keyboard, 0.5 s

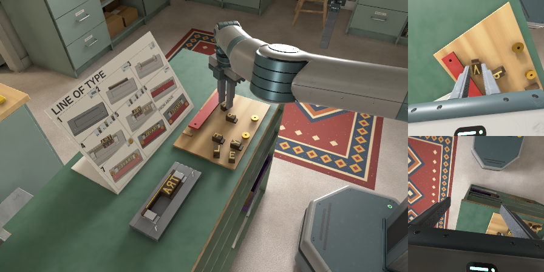R 376 509 889, 0 100 0, -37 0 -93, 128. L 55 715 804, 0 100 0, 62 0 -78, 29. Camera 1604, -2 74 67, 100 3 0

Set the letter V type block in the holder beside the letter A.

L> a1 r21 s1 x29
